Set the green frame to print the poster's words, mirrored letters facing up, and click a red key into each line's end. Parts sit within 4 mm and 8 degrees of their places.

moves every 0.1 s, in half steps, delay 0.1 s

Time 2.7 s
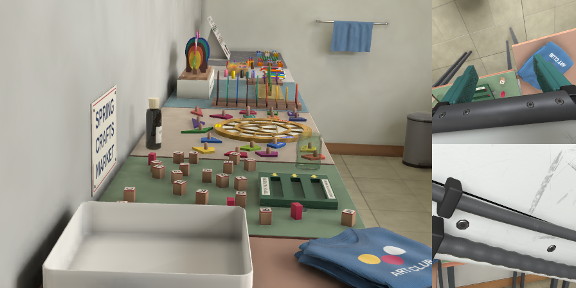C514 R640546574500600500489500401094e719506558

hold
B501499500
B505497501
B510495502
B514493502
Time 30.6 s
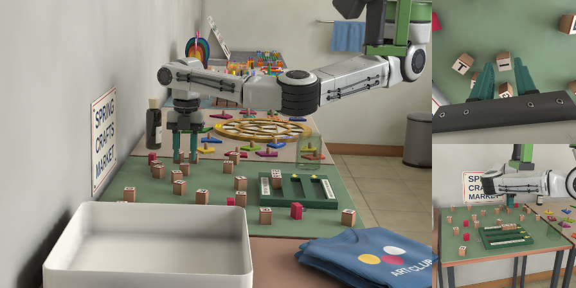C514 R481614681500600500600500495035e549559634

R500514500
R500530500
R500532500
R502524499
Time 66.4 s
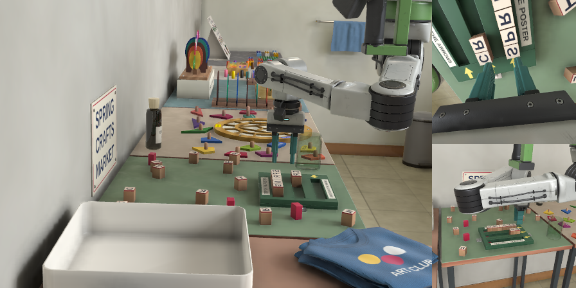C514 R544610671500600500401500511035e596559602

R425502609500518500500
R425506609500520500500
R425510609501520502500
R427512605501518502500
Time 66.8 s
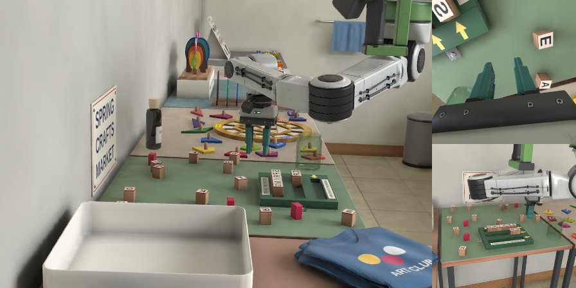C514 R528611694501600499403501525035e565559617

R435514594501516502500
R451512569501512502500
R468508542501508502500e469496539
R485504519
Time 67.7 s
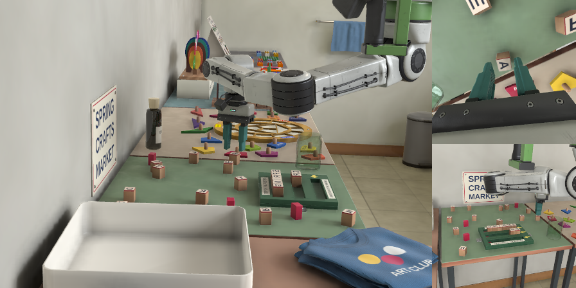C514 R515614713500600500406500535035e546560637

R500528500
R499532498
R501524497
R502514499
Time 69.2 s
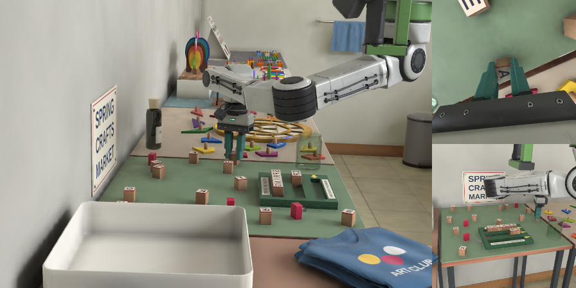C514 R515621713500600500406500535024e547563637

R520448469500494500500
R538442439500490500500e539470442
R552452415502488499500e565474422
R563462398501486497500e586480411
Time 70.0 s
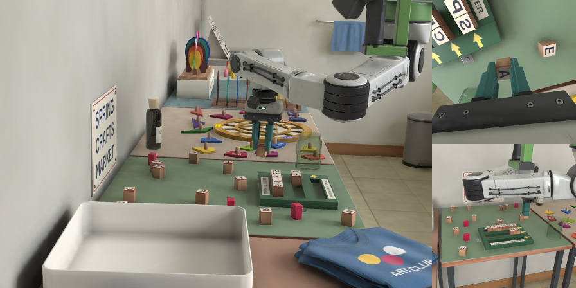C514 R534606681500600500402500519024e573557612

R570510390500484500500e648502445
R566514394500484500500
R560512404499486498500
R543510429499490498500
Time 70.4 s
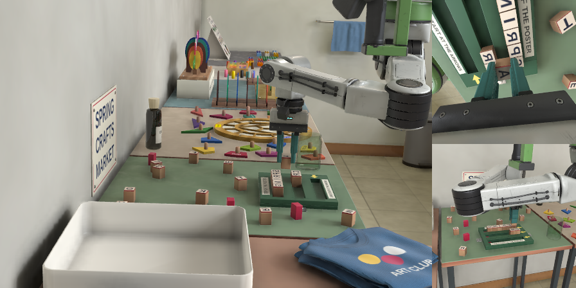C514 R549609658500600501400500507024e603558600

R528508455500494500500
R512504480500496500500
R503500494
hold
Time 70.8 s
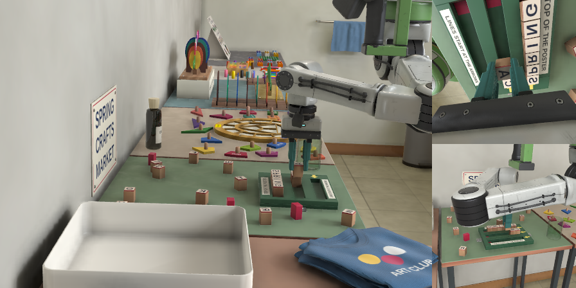C514 R554610650500600501400500502024e619559599

R500500500
hold
R500508500
R500524500
R500534500
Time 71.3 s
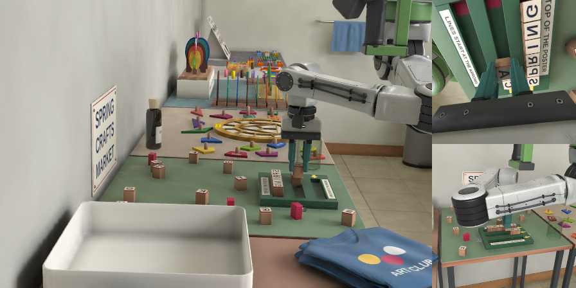C514 R554611650500600500400500502024e619559599

R500532500
R501526502
R500520504
R500512504
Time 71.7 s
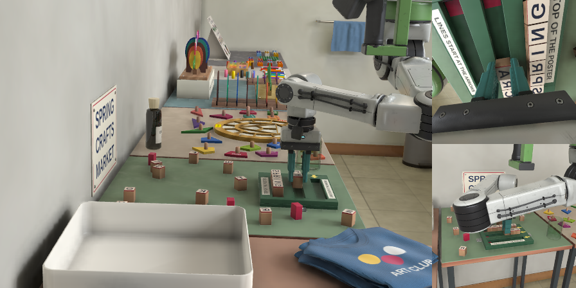C514 R554618650500600501400500502024e619563600

R499506503
hold
hold
R500500500500500500511
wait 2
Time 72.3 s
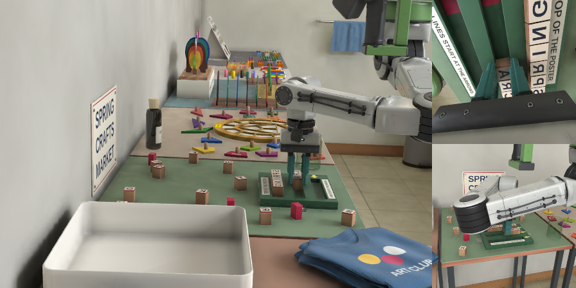C514 R554619650500600500400500502024e619564600

hold
hold
hold
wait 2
R501480502
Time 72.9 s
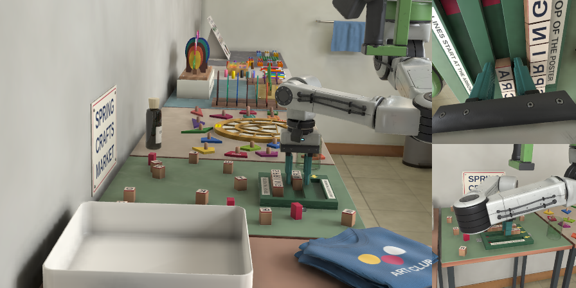C514 R554619650500600500400500502035e619564600

R501460502
R497458504500502500500
R490470507500506500500
R472482524500520500500e452478499
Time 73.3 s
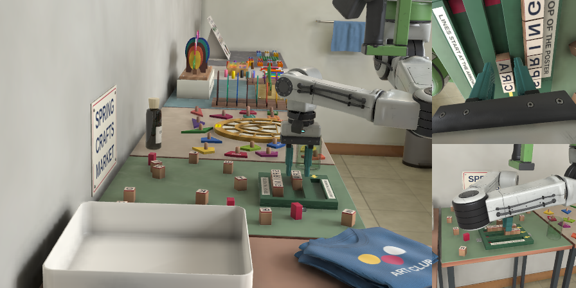C514 R554613651500600500400500503035e618561599

R451490544500536500500e415482507
R429496566500550500500
R415500578500560500500
R407500584500566500500
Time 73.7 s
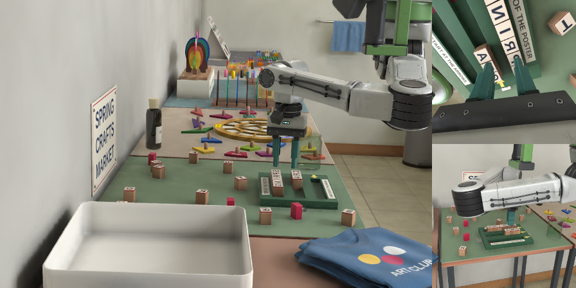C514 R544610659500600500404500526035e602558601

R405498585500566500500
R405498585501566502500
R405500585499568503500e387486568
R405502585499568503500e393484576
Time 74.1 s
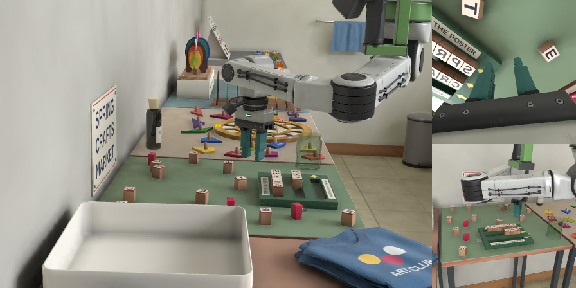C514 R524610677501600500427501568035e573557611

R405502585501566502500e401488583
R405506585501566502500e412494586
R407510584501566502500e420494591
R409514581501564502500
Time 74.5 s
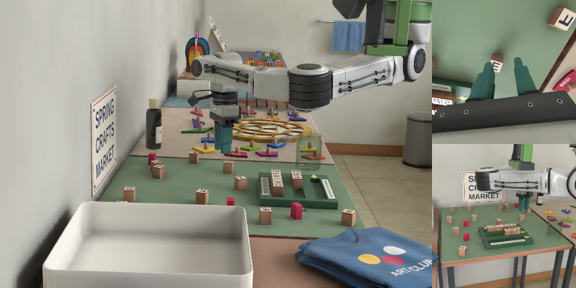C514 R504611695501600500468500595035e552554629

R418514571501558502500
R440512553501542502500
R461508533501526502500
R480504513501514502500
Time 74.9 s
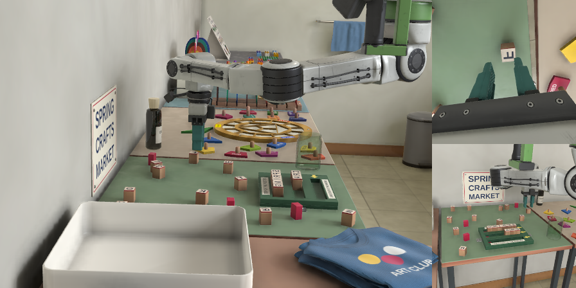C514 R487614711501600500508500600035e539554646

hold
hold
hold
R500516500
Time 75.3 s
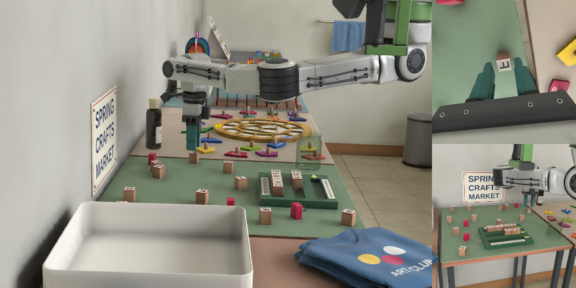C514 R485614712500600501515499599035e538554649

R500530500
R502532499
R502522499
R500512500
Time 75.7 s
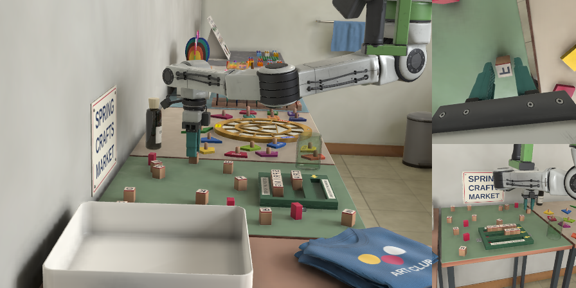C514 R485620712500600500515500599035e538557649

hold
R500500500
R500500500498500501465
hold
R500500500
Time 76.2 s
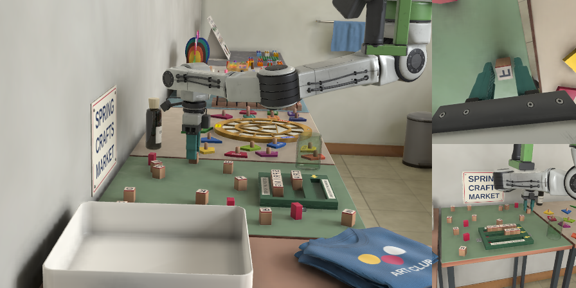C514 R485621712500600500514500599035e538558649

hold
hold
hold
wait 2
R512474489500492500500e505482484
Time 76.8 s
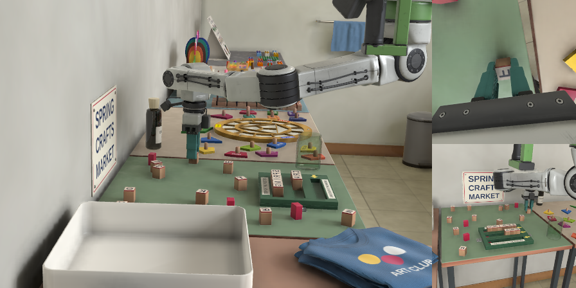C514 R485621712500600500514500599024e538558649

R525448475500482500500e516472462
R547440452502466499500e532474437
R566452433501452497500e548478420
R581462418499444498500
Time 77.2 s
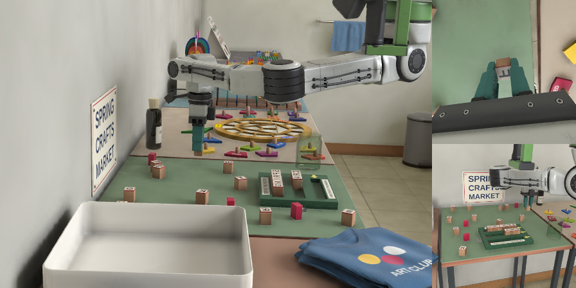C514 R490613707499600500501500600024e542554642

R588472414499440498500
R591482412500436500500e583516414
R590490410500436500500
R589496411501438497500
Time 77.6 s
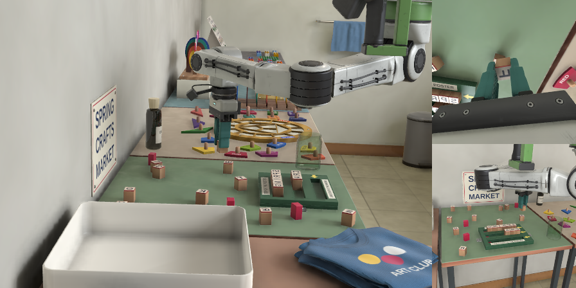C514 R508607689499600500459500591024e557553623

R589500411501438497500
R589502411499436498500
R590502410499436498500
R590506410499436498500e630510450
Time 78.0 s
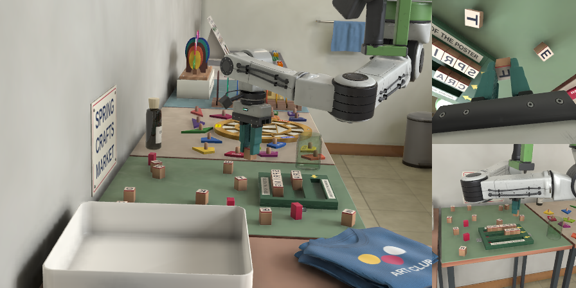C514 R526606671499600500423499564024e580557608

R589510411500438500500e637512463
R584512416500440500500e636514474
R577514424501446497500e624512485
R556512445501460497500
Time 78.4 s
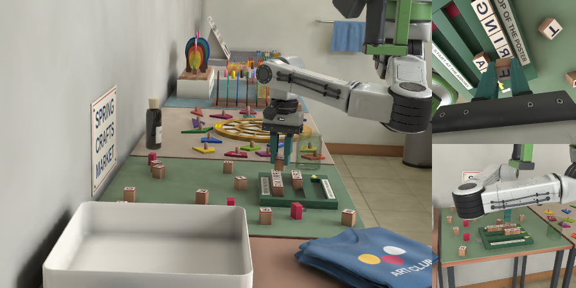C514 R545608652499600500403499523024e608560600

R536506465499476498500
R517504484500488500500
R506502494500496500500
hold
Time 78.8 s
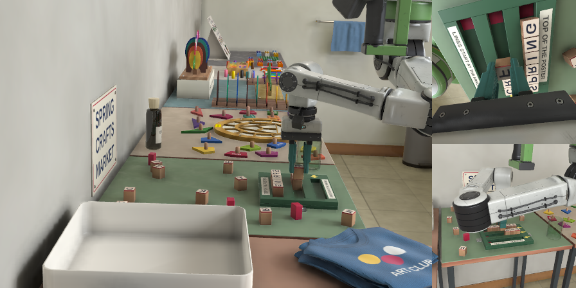C514 R554610644500600500400500502024e623561599

hold
R500516500
R500532500
R500534500
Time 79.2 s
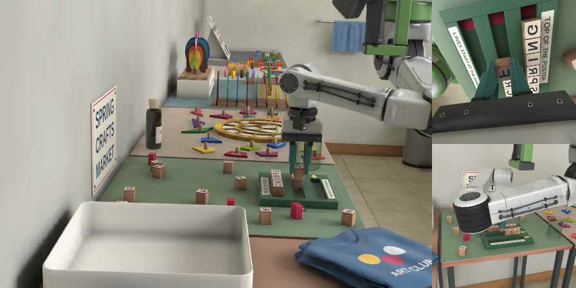C514 R554611644500600500400500502024e623562599

R500528500
R499522503
R500518504
hold
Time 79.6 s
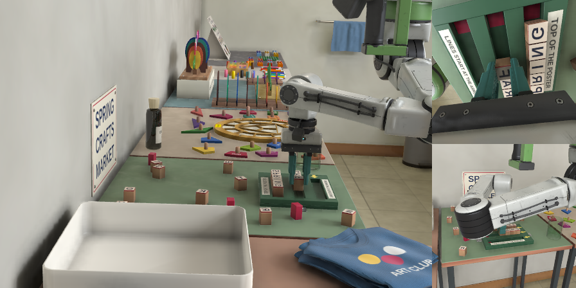C514 R554618644500600500400500502024e624566600

R501502502
R500500500
hold
hold
R500500500500500500511
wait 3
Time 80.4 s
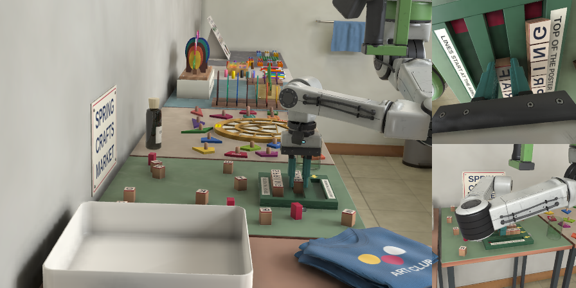C514 R554619644500600500400500502024e624567601

hold
hold
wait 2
R500482500
R500464500
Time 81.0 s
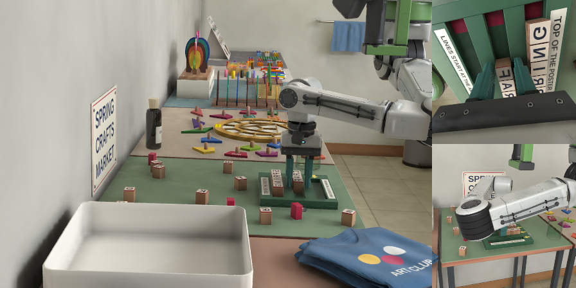C514 R554619644500600500400500502035e624567601

R496462502500504500500
R488472504500510500500
R465486507500530500500
R440494514500554500500
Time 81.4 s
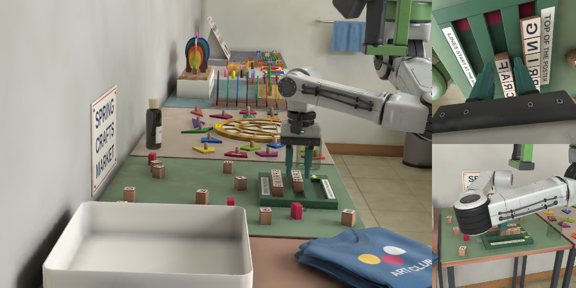C514 R553612645500600500400500506035e621563600

R409502522500580500500
R392506524498596501500e385478514
R389510526498598501500e388478520
R398510525501592502500e401486526
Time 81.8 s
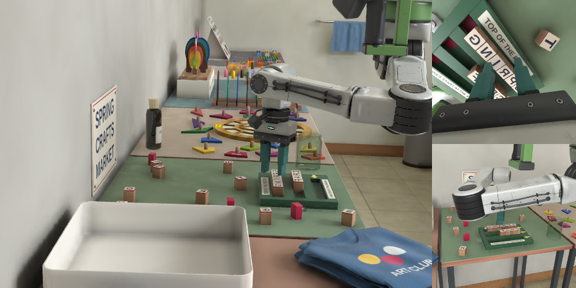C514 R535612648501600500417501556035e602560601

R424508518501568502500e432490521
R453506509501544502500
R477504503498522501500
hold
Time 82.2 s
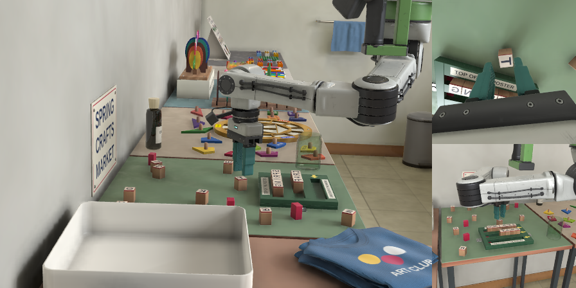C514 R519614652500600500455500589035e586557605

hold
hold
hold
R502514499
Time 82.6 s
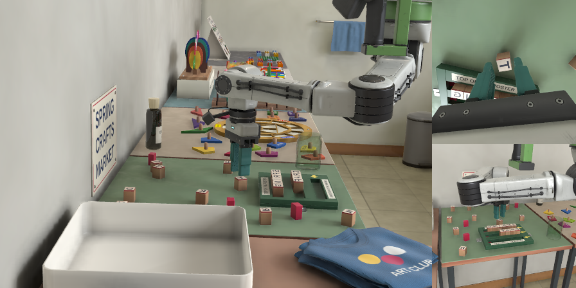C514 R518614652500600499458501591035e585557605

R500530500
R501532502
R501524502
R502512499
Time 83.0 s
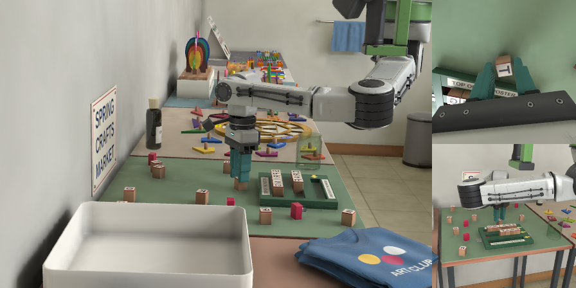C514 R518619653500600500458500591035e586560606

hold
hold
R501500502502500499465
hold
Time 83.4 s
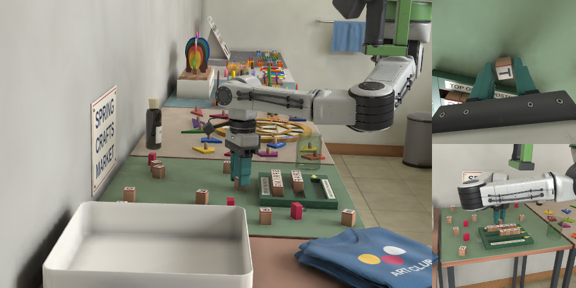C514 R518621652500600499458501591035e586561606

R500502500
hold
hold
hold
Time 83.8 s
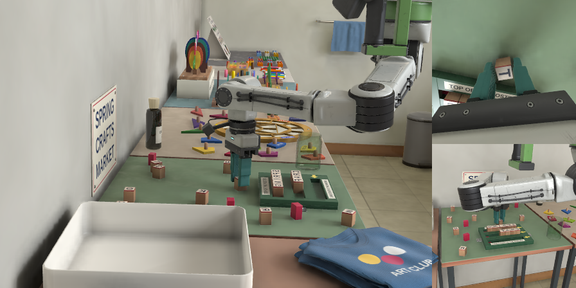C514 R518621652501600500458500591028e586561606

hold
hold
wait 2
R504472498500496500500
R512448496500490500500
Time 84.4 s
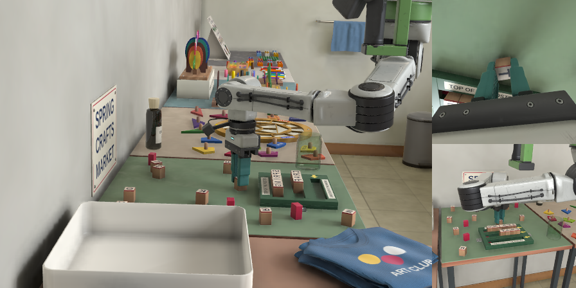C514 R518621652501600500458500591024e586561606

R535444486498470501500
R561456474500446500500e560484477
R588468462500420500500e593490470
R606480457500404500500e616504474
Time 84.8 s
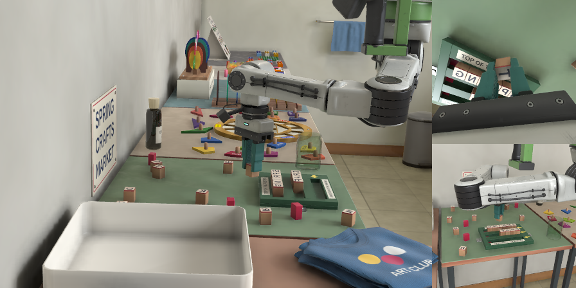C514 R527610648500600500433500575024e593557603

R611492454500402500500e627514482
R603504458502408499500e621516492
R577508470501432497500
R549506481501456497500
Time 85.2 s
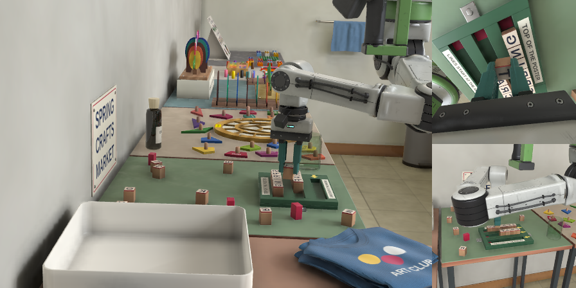C514 R549609639499600500401499516024e619559599

R522504490499478498500
hold
hold
R500500500
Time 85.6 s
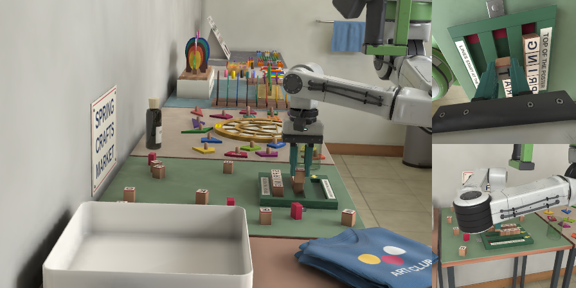C514 R554610638500600500400500502024e626560599

hold
R500510500
R498526501
R498534501
R501532502
